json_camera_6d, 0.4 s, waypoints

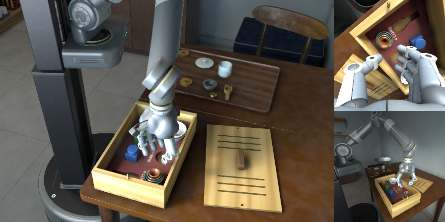R -22 123 1124, -3 75 66, -60 -55 59, 38, tips 0 -31 176, 30 28 178, 0 30 179, -30 28 178. Base. Camera 936, 1 -77 -64
{"arm": {"position": [-0.022, 0.123, 1.124], "rotation": [-0.802, 0.375, -0.465, -0.596, -0.545, 0.590], "gripper": 0.038, "thumb": [0.000, -0.031, 0.176], "index": [0.030, 0.028, 0.178], "middle": [0.000, 0.030, 0.179], "ring": [-0.030, 0.028, 0.178]}, "base": [0.000, 0.000, 0.000]}

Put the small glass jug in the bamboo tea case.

{"arm": {"position": [0.040, 0.031, 1.215], "rotation": [-0.623, 0.493, -0.607, -0.781, -0.434, 0.449], "gripper": 0.037, "thumb": [0.000, -0.031, 0.176], "index": [0.030, 0.029, 0.179], "middle": [0.000, 0.029, 0.178], "ring": [-0.030, 0.029, 0.178]}, "base": [0.000, 0.000, 0.000]}
